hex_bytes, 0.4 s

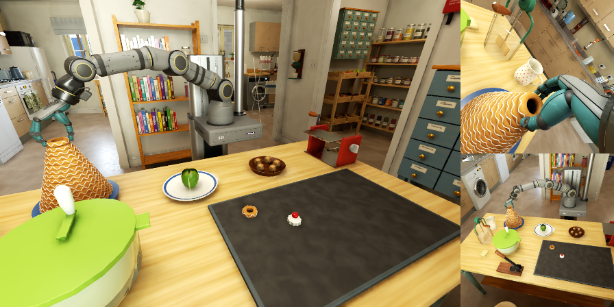R -506 208 562, 0 100 0, -78 0 -62, 47, tips 13 9 104, 18 69 106, 3 69 105. Base. Camera 433, 0 41 91, 100 1 0

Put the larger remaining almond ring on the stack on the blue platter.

8008008008008008005D77F173C80E80489780E808857804800800800
